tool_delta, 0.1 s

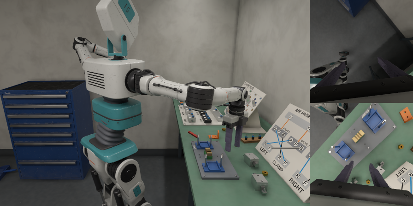R 361 493 898, 0 100 0, 81 0 59, 62. L -244 392 1579, 0 100 0, 60 0 80, 128. Base. Camera 602, 0 29 96, 100 2 0

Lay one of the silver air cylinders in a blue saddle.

R443491503500500531500 L500500500
